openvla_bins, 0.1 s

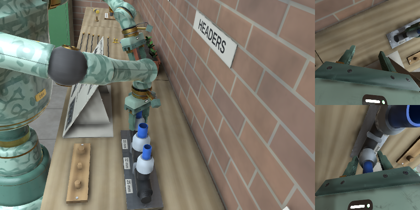R -70 67 949, -11 84 52, -63 34 -69, 57. L -75 -176 1110, 26 90 34, -46 43 -78, 70. Base. Camera 672, 12 -83 -54

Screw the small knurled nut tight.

128 128 128 134 90 105 133 128 128 128 128 128 128 162 128 128 128
